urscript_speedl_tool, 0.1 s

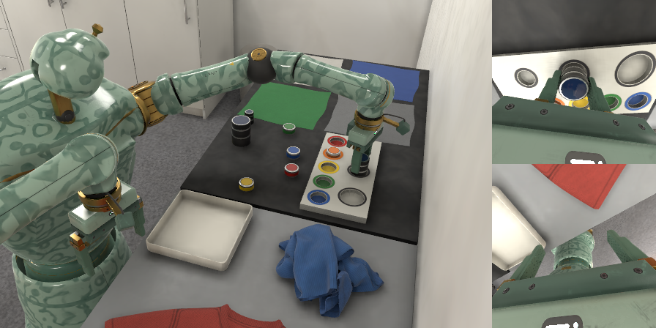R -245 640 577, 0 100 0, -60 0 -80, 110. L 296 729 950, 0 100 0, -60 0 -80, 45. Base. Camera 1553, 0 61 79, 100 0 0

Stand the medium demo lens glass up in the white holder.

speedl(in_tool([0.000, 0.000, 0.000, 0.00, 0.00, 0.00]), a=5) # right
rq_move(0) # right
speedl(in_tool([0.000, 0.000, 0.000, 0.00, 0.00, 0.00]), a=5) # left
rq_move(158) # left
set_base([0.000, 0.000, 0.00])
